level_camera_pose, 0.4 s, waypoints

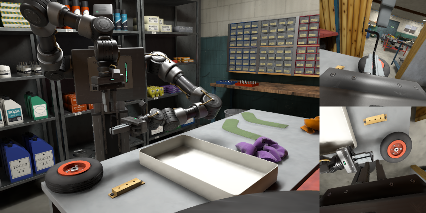R -189 209 899, 0 100 0, -72 0 -70, 18. L -183 300 907, -72 0 -70, -70 0 72, 4. Base. Camera 460, -1 23 97, 100 3 0
R453552475500600500428500430018 L454575477428500430430500572004 B500500500

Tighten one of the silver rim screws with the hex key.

R453554475500600500428500431018 L454575477429500430430500571000
